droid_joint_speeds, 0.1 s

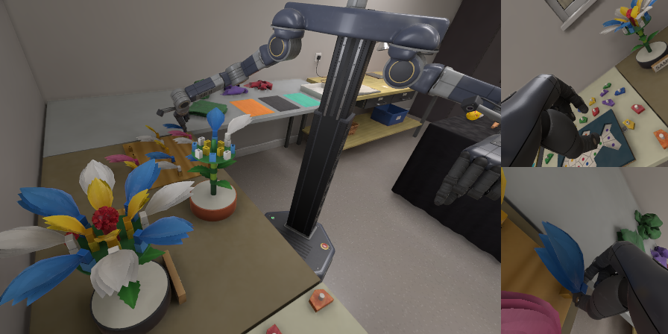R joints 95 57 -96 67 24 -89 92, 228 -640 46, -25 11 -96, -39 -92 0, 2, tips 15 35 124, 16 60 125, 7 43 72, -10 40 63, -21 39 57. L joints 87 82 -77 92 107 -51 -28, 522 378 366, 31 -15 -94, -84 41 -35, 19, tips 15 -23 125, 15 -71 126, 7 -44 75, -10 -40 66, -21 -39 59. Torso joints 679. Base. Camera 1002 255 625, -70 -43 -57, -57 82 9

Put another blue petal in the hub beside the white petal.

[0.15, 0.15, 0.07, 0.39, 0.04, -0.23, -0.17, 1.00, 0.000, 0.000, 0.000, 0.000, 0.000, 0.000, 0.000, 0.000, -0.009, 0.000, -0.001, -0.010, 0.000, 0.000, 0.000, 0.00, 0.00, 0.00, 0.00, 0.00, 0.00, 0.00, 0.81, 0.000, 0.000, 0.000, 0.000, 0.000, 0.000, 0.000, 0.000, 0.000, 0.000, 0.000, 0.000, 0.000, 0.000, 0.000, 0.000, 0.000, 0.000, 0.00]
